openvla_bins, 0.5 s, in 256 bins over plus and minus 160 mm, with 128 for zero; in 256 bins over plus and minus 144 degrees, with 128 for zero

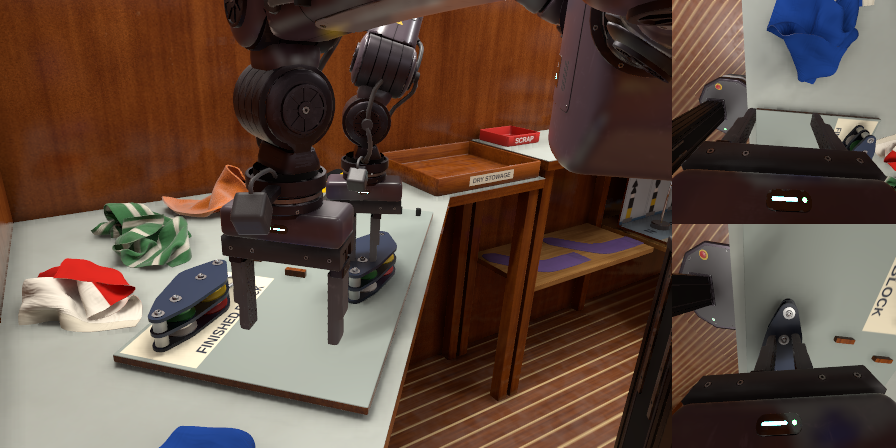R 42 44 796, 0 93 37, -100 -3 7, 22. L -44 94 490, 0 93 37, -96 -11 26, 79. Base. Camera 416, 0 -93 -37

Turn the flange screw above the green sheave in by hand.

128 128 128 128 77 108 50 128 128 128 128 128 128 184 128 128 128
